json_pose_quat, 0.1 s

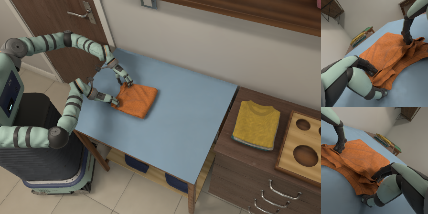R 560 58 17, 23 14 -96, 91 -38 16, 43, tips 13 12 104, 18 67 105, 3 68 105. L 614 178 17, 5 -26 -96, -88 45 -17, 42, tips 13 -12 104, 18 -66 105, 3 -68 105. Base. Camera 917 -712 1125, -8 55 -83, 100 0 -10
{"right": {"position": [0.560, 0.058, 0.017], "rotation": [0.006, 0.818, 0.559, 0.135], "gripper": 0.043, "thumb": [0.013, 0.012, 0.104], "index": [0.018, 0.067, 0.105], "middle": [0.003, 0.068, 0.105]}, "left": {"position": [0.614, 0.178, 0.017], "rotation": [0.045, 0.511, -0.849, 0.125], "gripper": 0.042, "thumb": [0.013, -0.012, 0.104], "index": [0.018, -0.066, 0.105], "middle": [0.003, -0.068, 0.105]}, "base": [0.000, 0.000, 0.000]}

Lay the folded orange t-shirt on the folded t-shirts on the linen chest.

{"right": {"position": [0.564, 0.057, 0.015], "rotation": [0.014, 0.817, 0.559, 0.140], "gripper": 0.034, "thumb": [0.013, 0.016, 0.104], "index": [0.018, 0.062, 0.105], "middle": [0.003, 0.064, 0.105]}, "left": {"position": [0.617, 0.177, 0.014], "rotation": [0.042, 0.511, -0.848, 0.131], "gripper": 0.034, "thumb": [0.013, -0.015, 0.104], "index": [0.018, -0.061, 0.105], "middle": [0.003, -0.063, 0.105]}}
